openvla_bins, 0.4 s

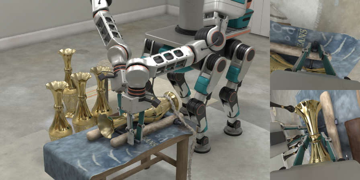R -32 105 1753, 12 95 -28, -51 30 81, 49. L 0 180 1685, -3 93 35, -74 22 -63, 30. Camera 1152, 0 -92 -39

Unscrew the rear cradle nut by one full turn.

128 128 128 128 128 128 63 130 128 131 88 110 170 54
